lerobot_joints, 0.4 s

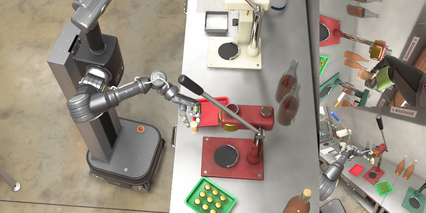R joints 165 51 36 116 -116 -66 15, 539 -238 416, 39 -77 -50, 91 42 5, 15, tips 17 28 114, 19 67 113, 6 51 62, -12 47 56, -25 45 51. Torso joints 844. Camera 763 -991 1916, -21 45 -86, 95 30 -8
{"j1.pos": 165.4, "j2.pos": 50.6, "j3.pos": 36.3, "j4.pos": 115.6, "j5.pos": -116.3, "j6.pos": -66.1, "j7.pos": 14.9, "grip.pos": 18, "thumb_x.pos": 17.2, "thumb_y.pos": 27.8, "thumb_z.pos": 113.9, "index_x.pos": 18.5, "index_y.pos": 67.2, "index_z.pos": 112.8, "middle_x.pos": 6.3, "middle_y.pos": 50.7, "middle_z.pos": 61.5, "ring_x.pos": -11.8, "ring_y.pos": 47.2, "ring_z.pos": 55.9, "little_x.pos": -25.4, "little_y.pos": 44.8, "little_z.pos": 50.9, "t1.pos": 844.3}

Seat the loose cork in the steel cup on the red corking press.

{"j1.pos": 153.8, "j2.pos": 42.8, "j3.pos": 56.2, "j4.pos": 95.7, "j5.pos": -109.4, "j6.pos": -71.0, "j7.pos": 0.0, "grip.pos": 0, "thumb_x.pos": 20.5, "thumb_y.pos": 48.8, "thumb_z.pos": 106.8, "index_x.pos": 20.5, "index_y.pos": 53.2, "index_z.pos": 109.8, "middle_x.pos": 6.4, "middle_y.pos": 50.7, "middle_z.pos": 61.4, "ring_x.pos": -11.8, "ring_y.pos": 47.3, "ring_z.pos": 55.7, "little_x.pos": -25.3, "little_y.pos": 44.8, "little_z.pos": 50.9, "t1.pos": 844.9}
